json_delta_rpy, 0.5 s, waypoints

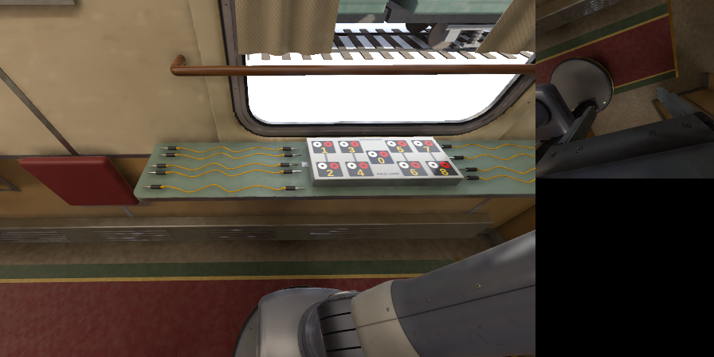R 100 -459 113, 0 0 -100, 0 -100 0, 110. Base. Head 0 50. Camera 17 152 521, 65 0 -76, 0 -100 0

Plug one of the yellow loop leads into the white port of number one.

{"arm": {"position": {"x": 18.8, "y": 22.7, "z": -2.6}, "rotation": {"roll": -2.2, "pitch": 1.7, "yaw": 4.7}, "grip": 0.65}}
